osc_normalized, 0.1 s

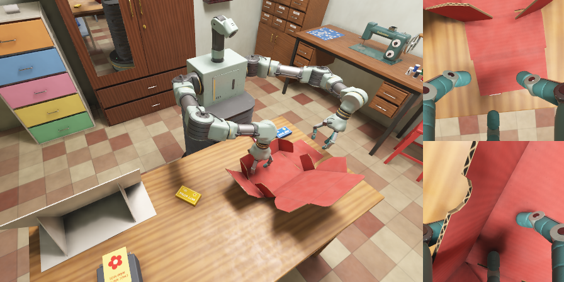R 482 -63 19, -4 0 -100, 100 -2 -4, 66, tips 0 -42 146, 36 20 147, -36 21 147. L 578 254 97, -4 -33 -94, -92 -36 17, 66, tips 0 41 146, 35 -20 147, -35 -21 147. Base. Camera 941 -612 876, -59 37 -71, 53 85 1

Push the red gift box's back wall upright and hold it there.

[0.000, 0.000, 0.000, 0.000, 0.000, 0.000, -0.03, 0.000, 0.000, 0.000, 0.000, 0.000, 0.000, 0.000, 0.000, 0.000, 0.009, 0.020, -0.036, 0.000, 0.000, 0.000, 0.07, 0.000, 0.000, 0.000, 0.000, 0.000, 0.000, 0.000, 0.000, 0.000, 0.000, 0.000, 0.000]
